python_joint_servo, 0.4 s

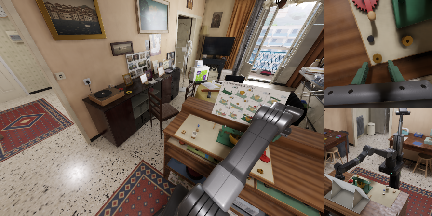R joints 17 72 25 3 82 -8, 763 -275 71, 4 3 -100, 17 99 4, 46. Torso joints 513. Base. Camera -94 49 687, 68 47 -57, 57 -82 0
arm.servo_j([0.300, 1.251, 0.437, 0.045, 1.423, -0.138])
arm.gripper.move(0.046)
torso.move(0.513)
base.move(0.000, 0.000, 0.000)

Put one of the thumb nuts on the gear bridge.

arm.servo_j([0.291, 1.281, 0.392, 0.006, 1.468, -0.174])
